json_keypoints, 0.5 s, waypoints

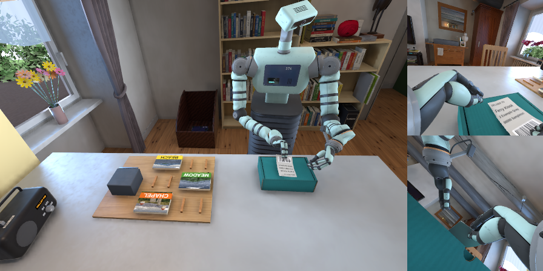R 531 41 851, 93 16 -34, 34 5 94, 0, tips 11 35 104, 18 42 105, 4 45 105. L 595 138 877, 21 -79 -57, -98 -20 -7, 0, tips 12 -36 105, 18 -43 106, 3 -42 105. Base. Camera 1301 -84 1494, -77 -27 -57, -28 96 -8
{"right": {"points": [419.5, 22.2, 891.5, 527.4, 40.5, 841.1, 534.1, 41.6, 859.9], "thumb": [11.3, 35.4, 103.7], "index": [17.9, 42.3, 104.6], "middle": [3.8, 44.5, 104.9]}, "left": {"points": [570.1, 232.5, 945.6, 585.3, 135.5, 875.9, 604.8, 139.6, 877.4], "thumb": [11.9, -35.8, 104.6], "index": [18.2, -42.9, 105.7], "middle": [3.0, -42.4, 105.5]}, "base": [0.0, 0.0, 0.000]}

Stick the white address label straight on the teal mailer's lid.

{"right": {"thumb": [18.0, 53.4, 95.7], "index": [16.7, 33.5, 100.3], "middle": [4.0, 37.5, 101.2]}, "left": {"points": [570.0, 232.5, 945.6, 585.2, 135.5, 875.9, 604.7, 139.6, 877.4], "thumb": [12.9, -39.7, 103.6], "index": [17.8, -39.9, 104.7], "middle": [3.2, -42.0, 104.9]}}
